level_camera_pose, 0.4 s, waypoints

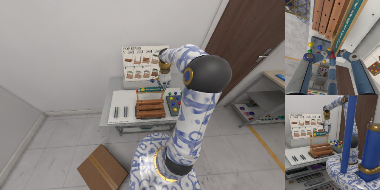R 159 504 495, 14 99 2, 10 -4 99, 11, tips 0 -14 146, 12 7 145, -11 6 146. Base. Camera 738, 0 77 64, 100 0 0
R540626374514599502510496599011t500500500i500500500m500500500 B500500500

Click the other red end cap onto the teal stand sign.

R540629374513599501510497599000t500516491i480488487m520486486
